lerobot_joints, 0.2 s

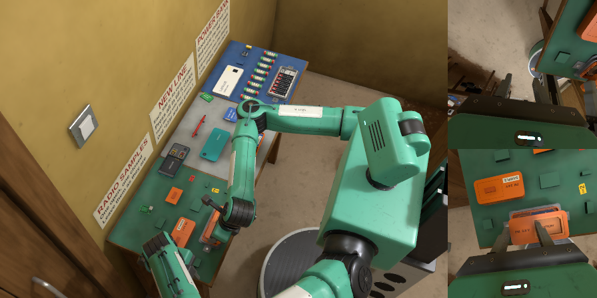R joints 81 -7 -88 101 -118 100 105, 444 180 59, 35 1 -94, 0 -100 -1, 56. L joints -42 131 24 113 123 -76 -144, 439 368 80, -38 4 -92, 0 -100 -4, 46. Torso joints 549. Base. Camera 232 625 1240, 22 -52 -82, -92 -39 0
{"right_j1.pos": 81.1, "right_j2.pos": -6.8, "right_j3.pos": -87.5, "right_j4.pos": 101.3, "right_j5.pos": -118.2, "right_j6.pos": 100.3, "right_j7.pos": 105.1, "right_grip.pos": 51, "left_j1.pos": -42.3, "left_j2.pos": 130.9, "left_j3.pos": 24.1, "left_j4.pos": 113.3, "left_j5.pos": 123.1, "left_j6.pos": -75.9, "left_j7.pos": -144.0, "left_grip.pos": 42, "t1.pos": 548.9, "forward.pos": 0.0, "left.pos": 0.0, "turn_left.pos": 0.0}

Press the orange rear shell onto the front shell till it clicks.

{"right_j1.pos": 80.7, "right_j2.pos": -7.0, "right_j3.pos": -88.3, "right_j4.pos": 101.1, "right_j5.pos": -118.8, "right_j6.pos": 100.2, "right_j7.pos": 105.2, "right_grip.pos": 42, "left_j1.pos": -42.3, "left_j2.pos": 130.9, "left_j3.pos": 24.1, "left_j4.pos": 113.3, "left_j5.pos": 123.1, "left_j6.pos": -75.9, "left_j7.pos": -144.0, "left_grip.pos": 42, "t1.pos": 549.0, "forward.pos": 0.0, "left.pos": -0.1, "turn_left.pos": 0.0}
